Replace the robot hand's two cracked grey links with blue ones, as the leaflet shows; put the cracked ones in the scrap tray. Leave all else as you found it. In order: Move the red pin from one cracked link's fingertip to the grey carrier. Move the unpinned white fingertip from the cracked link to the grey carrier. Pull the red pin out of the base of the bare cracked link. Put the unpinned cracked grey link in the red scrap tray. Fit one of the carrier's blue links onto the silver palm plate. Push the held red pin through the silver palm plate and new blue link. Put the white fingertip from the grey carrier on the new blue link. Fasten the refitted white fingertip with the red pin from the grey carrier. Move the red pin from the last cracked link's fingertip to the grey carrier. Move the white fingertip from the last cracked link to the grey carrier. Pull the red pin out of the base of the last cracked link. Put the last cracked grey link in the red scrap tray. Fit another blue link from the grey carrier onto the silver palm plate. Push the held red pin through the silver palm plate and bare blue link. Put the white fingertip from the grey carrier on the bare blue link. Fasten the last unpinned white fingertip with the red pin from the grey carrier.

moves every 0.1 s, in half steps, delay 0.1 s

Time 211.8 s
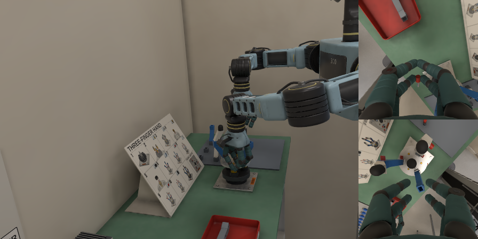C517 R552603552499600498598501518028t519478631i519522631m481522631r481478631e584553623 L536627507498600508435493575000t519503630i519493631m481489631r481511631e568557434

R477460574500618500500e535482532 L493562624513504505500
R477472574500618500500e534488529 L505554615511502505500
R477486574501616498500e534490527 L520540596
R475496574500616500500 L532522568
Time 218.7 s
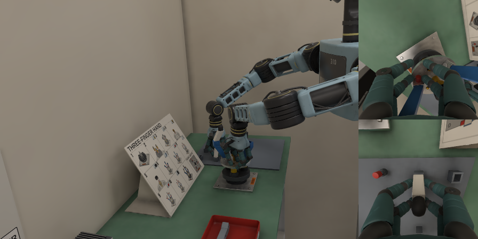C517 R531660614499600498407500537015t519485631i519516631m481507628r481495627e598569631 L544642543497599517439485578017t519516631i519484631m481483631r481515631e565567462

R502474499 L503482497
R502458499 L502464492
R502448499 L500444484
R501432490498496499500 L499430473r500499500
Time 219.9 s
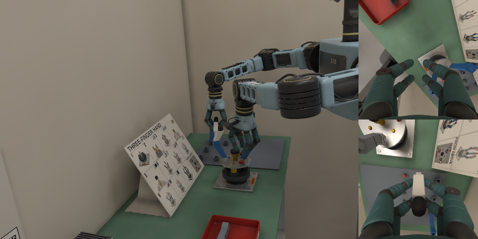C517 R531621600497599490403499524015t519486631i519516631m481507628r481495628e603557637 L546615515496599511439489579017t519517631i519484631m481484631r481516631e567552434

R521396396492470506500 L520454352487498495500
R527408387496464507500 L520458350487500495500
R536422379498456506500 L521462348489500495500
R543442373505446505500 L520464352490500497500
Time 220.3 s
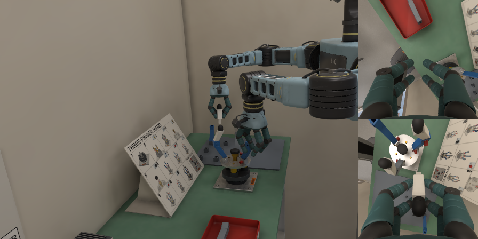C517 R534602583494599485400495507015t519486631i519516631m481507628r481495628e600552635 L549606489498600505438495578017t519517631i519484631m481484631r481516631e578548415

R553466369511438505500 L521466357
R562498373516432502500e428492444 L518472376494500498500
R565528385520430501500 L515478403
R560548406519436499500 L510486437497500497500
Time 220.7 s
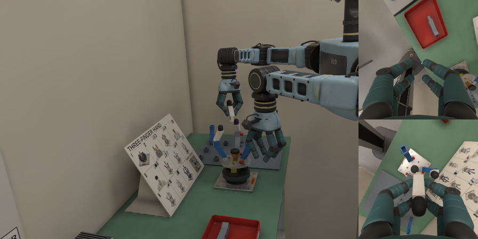C517 R541595563495599488403493476015t519486631i519516631m481507628r481495628e590551628 L552601467498600502438498579017t519517631i519484631m481484631r481516631e596547400

R551558433515446498500
R535558460511462499500
R519554482504478499500
R510540494
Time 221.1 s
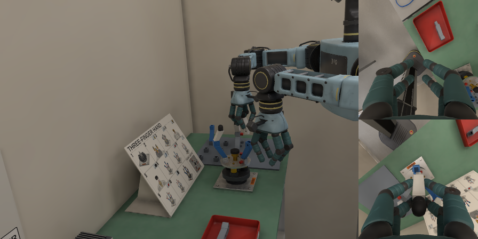C517 R552605547498600500420498440015t519486631i519516631m481507628r481495628e581553619 L553599456500600501438499579017t519517631i519484631m481484631r481516631e602547396

R506522502500496500500
hold
hold
hold
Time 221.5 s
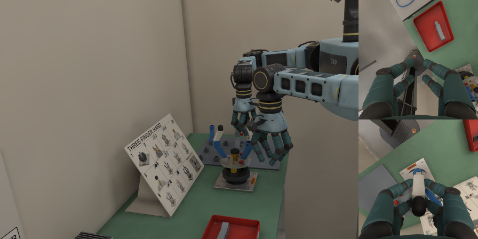C517 R553610546499600500423499437015t519486631i519516631m481507628r481495628e580555618 L553599456500600500438500579017t519517631i519484631m481484631r481516631e601547396

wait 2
R501500502
L501498502
R503500503
hold
L503500503
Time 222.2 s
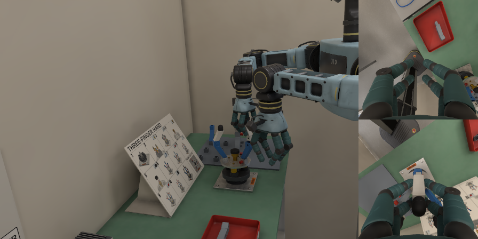C517 R553610546499600500423499437015t519486631i519516631m481507628r481495628e580555618 L553598456500600500438500578017t519517631i519484631m481484631r481516631e601547396

hold
R501500502
R501504502
R501510502502502501500
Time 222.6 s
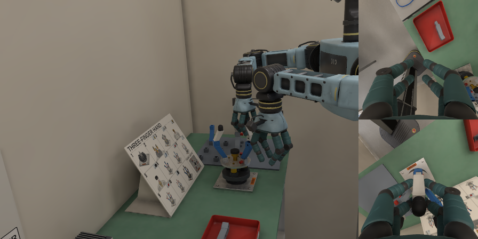C517 R553610547499600500423499437015t519486631i519516631m481507628r481495628e580555618 L553599456500600500438500578017t519517631i519484631m481484631r481516631e601547396

R501514502 L502498501
R501514502
R501510502
hold
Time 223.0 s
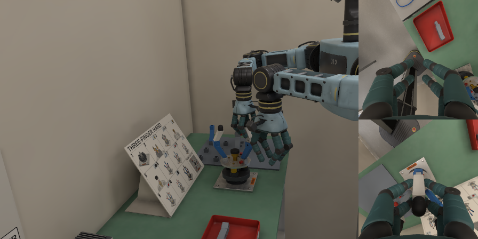C517 R553613547499600501422500437015t519486631i519516631m481507628r481495628e580556618 L553599456500600500438500579017t519517631i519484631m481484631r481516631e601547396

hold
hold
R504508501
R504516501
R502522501
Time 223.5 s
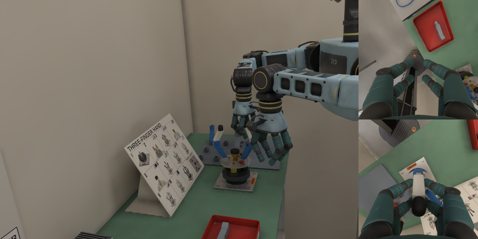C517 R553614547498600501422499437015t519486631i519516631m481507628r481495628e580557618 L553599456500600500438500578017t519517631i519484631m481484631r481516631e601547396

R502522501
R501516502
hold
hold
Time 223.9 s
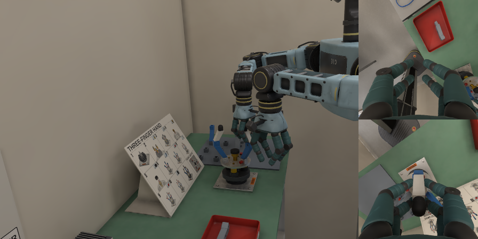C517 R553617547498600501422500437014t519486631i519516631m481507628r481495628e580558618 L553599456500600500438500578017t519517631i519484631m481484631r481516631e601547396

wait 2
Rt500510496i500484494m500493497r500507497
Rt500503499i500494498m500498499r500502499
Rt500499500i500501500m500501500r500499500
Rt500497500i500503500m500503500r500497500
Rt500495500i500505500m500505500r500495500
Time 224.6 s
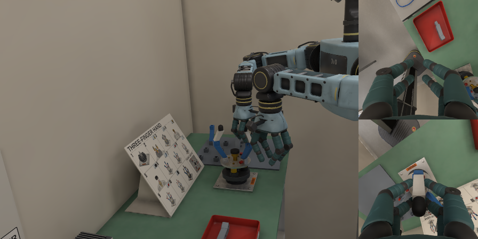C517 R553618547498600501422499437017t519485631i519517631m481508628r481494628e581558618 L553599456500600500438500578017t519517631i519484631m481484631r481516631e601547396

Rt500492500i500507500m500510502r500488502
Rt500495500i500505500m500511502r500487503
Ri500501500m500509502r500489502
Rm500506502
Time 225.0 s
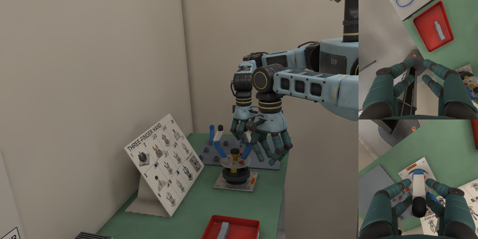C517 R553618547498600501422500437030t519477631i519523631m481516630r481485629e581558618 L553599456500600500438500579017t519517631i519484631m481484631r481516631e601547396

Rm500504501r500496501
R502498501
R502490501
R502478501
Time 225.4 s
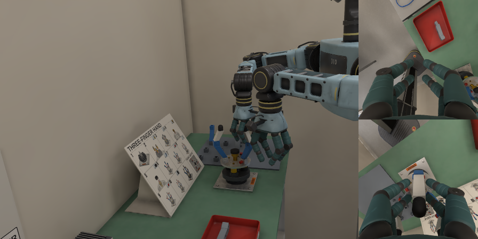C517 R553618547498600501422499437029t519477631i519523631m481522631r481478631e581558618 L553599456500600500438500578017t519517631i519484631m481484631r481516631e601547396

R504456499e498476501
R504440499
R503434503498500499500
R500438508494504498500
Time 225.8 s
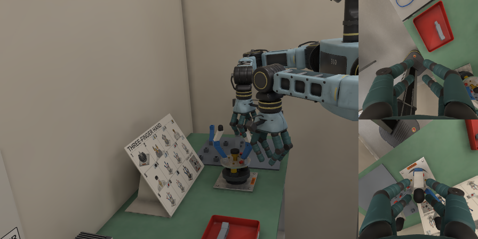C517 R553610547498600501422499437029t519477631i519523631m481522631r481478631e580555618 L553599456500600500438500578017t519517631i519484631m481484631r481516631e601547396

R495442526487510495500
R490442547480516489500
R482446578470524480500
R477458604461532473500
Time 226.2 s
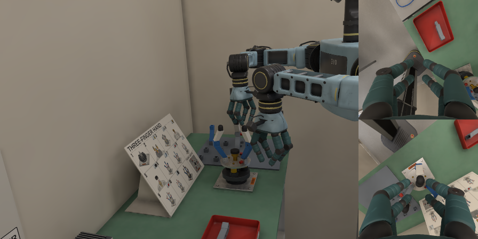C517 R551599552502600492418497443029t519477631i519523631m481522631r481478631e584552623 L553599456500600500438500578017t519517631i519484631m481484631r481516631e601547396

R477486626454540471500
R479516635449544472500
R484550632448544478500
R489574623448540484500
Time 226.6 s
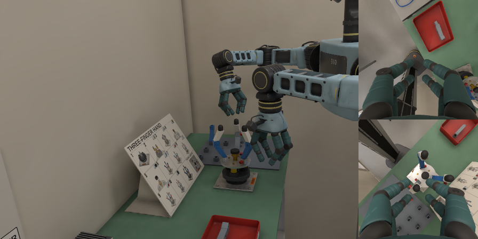C517 R547598572514592462407499464029t519477631i519523631m481522631r481478631e600554635 L553598456500600500438500578017t519517631i519484631m481484631r481516631e601547396

R494596610451536489500
R498610597454532494500
R501622583457528499500e523522506
R504628573458524502500 Le498494501
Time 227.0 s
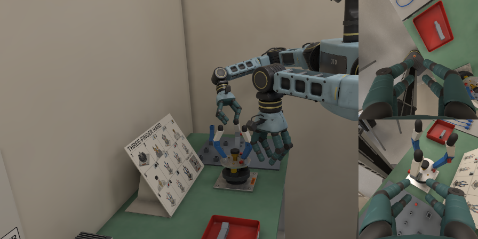C517 R546614590509574434401499485029t519477631i519523631m481523631r481478631e614558641 L553598457500600500438500578017t519517631i519484631m481484631r481516631e601547396

R506634564460520502500
R507636551462516503500
R507630535467514502500
R508618519473510501500e462602449
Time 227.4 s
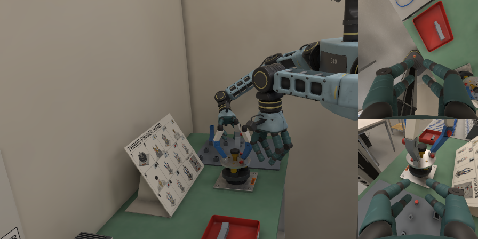C517 R546637601500555417400496497029t519477631i519523631m481523631r481478631e612565639 L553598457500600500438500578017t519517631i519484631m481484631r481516631e601547396

R506592500482506499500e472592449
R508568486490504499500e482572458
R505538483
R504516486498502499500
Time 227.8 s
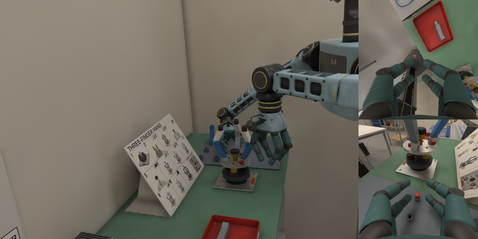C517 R546653602497545411400496502029t519477631i519523631m481523631r481478631e607581631 L553598457500600500438500579017t519517631i519484631m481484631r481516631e601547396

hold
hold
hold
hold
hold
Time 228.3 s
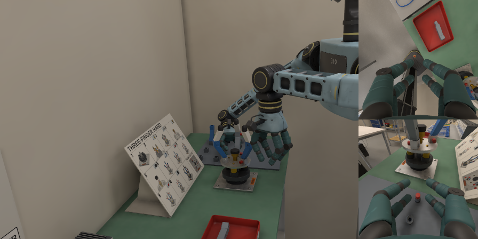C517 R546654601496545411400497502029t519477631i519523631m481523631r481478631e606583630 L553598457500600500438500578017t519517631i519484631m481484631r481516631e601547396

hold
R501498496
hold
hold
R502498499
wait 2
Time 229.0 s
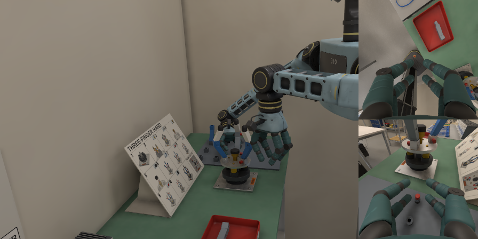C517 R546654601496545411400497502029t519477631i519523631m481523631r481478631e606583630 L553598457500600500438500578017t519517631i519484631m481484631r481516631e601547396

R503510488501498498500t500502499i500496499m500496499r500504499
R505522481501498496500t500507498i500489497m500490497r500510497
R505520483t500503499i500495499m500496499r500504499e495520486
Rt500506498i500490497m500491497r500510497
R503502497t500498502i500504502m500504502r500496502
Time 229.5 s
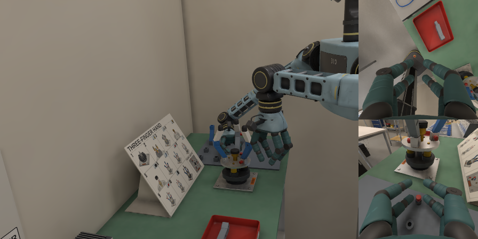C517 R547656599498545411400498502018t519482630i519516630m481516629r481484629e605585628 L553599457500600500438500578017t519517631i519484631m481484631r481516631e601547396

Rt500498502m500504502
Ri500506502r500494502
Rt500499500
hold
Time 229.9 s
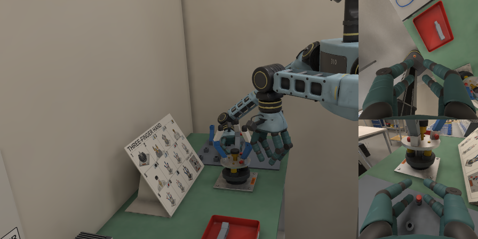C517 R547657599498545411400498502021t519481631i519518631m481518631r481482631e606585628 L553598457500600500438500579017t519517631i519484631m481484631r481516631e601547396

Rt500506500i500495500m500495500r500505500
Rt500505500
Rt500505500i500494500m500495500r500505500
Rt500505500i500494500m500495500r500505500
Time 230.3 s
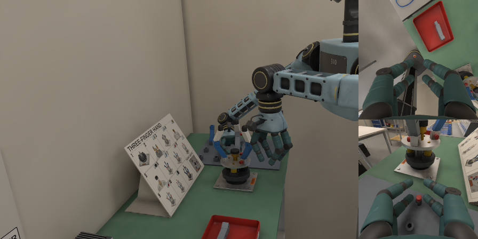C517 R547657598498545411400498502016t519484631i519516631m481517631r481483631e606585628 L553598457500600500438500578017t519517631i519484631m481484631r481516631e601547396

Rt500505500i500495500m500495500r500505500
Rt500505500i500494500m500495500r500505500
Rt500505500i500494500m500499500r500500499
Rt500505500i500494500r500500499
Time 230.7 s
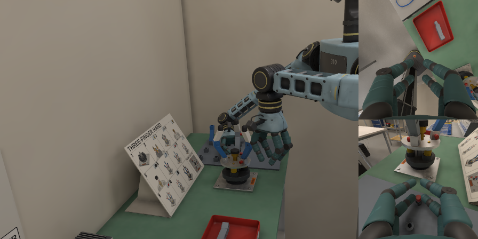C517 R547657599498545411400498502005t519490631i519510631m481513632r481487632e606585628 L553598457500600500438500578017t519517631i519484631m481484631r481516631e601547396

Rt500502500i500499499m500497499r500503499
Rt500503498i500495497m500491497r500509498
Rt500507496i500488494m500485494r500515495
Rt500511494i500482490m500479490r500521490
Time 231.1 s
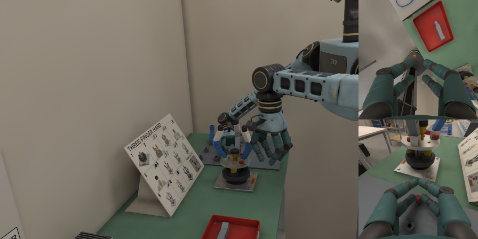C517 R547657599498545411400498502000t519493631i519507631m481512632r481488631e606585628 L553598457500600500438500578017t519517631i519484631m481484631r481516631e601547396

hold
Rm500479490
hold
R502496499
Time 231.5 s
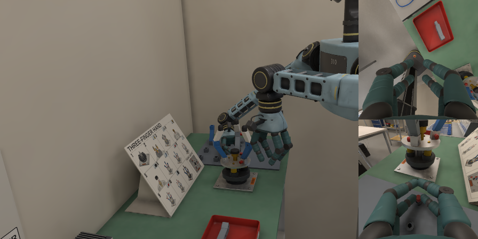C517 R547657599498545411400498502000t519494630i519505630m481511631r481489631e606585628 L553598457500600500438500578017t519517631i519484631m481484631r481516631e601547396

R502482499
R502462499e520484520
R501438498503500497500e527472530
R498418493503498495500e526460534
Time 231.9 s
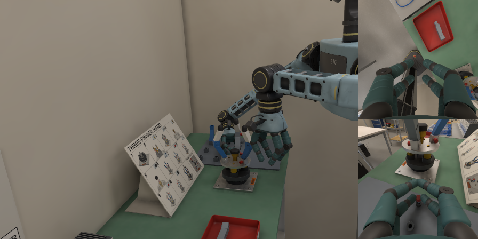C517 R547654598498546411400498502000t519494630i519505630m481511631r481489631e607584630 L553598457500600500438500578017t519517631i519484631m481484631r481516631e601547396

R492392483503496488500e518448534
R486372474502494484500e507444529
R481360462504492478500
R475356452504490476500
